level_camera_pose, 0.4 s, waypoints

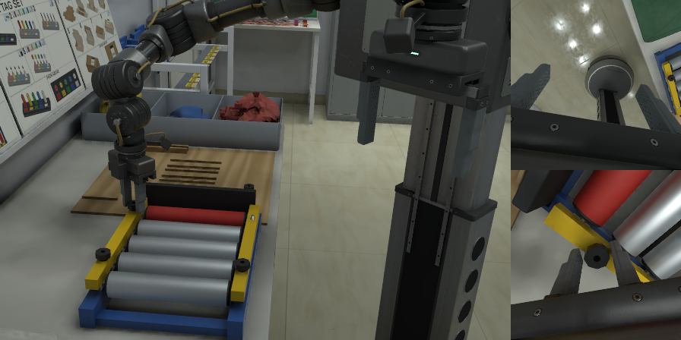R -256 591 1170, 0 100 0, 75 0 -66, 37. L 178 219 590, 0 100 0, -68 0 73, 110. Base. Camera 691, 1 39 92, 100 -3 0
R436648543500600500575500434037 L544555398500600500432500573110 B500500500

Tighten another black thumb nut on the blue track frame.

R436648542500600500599500517037 L545555398
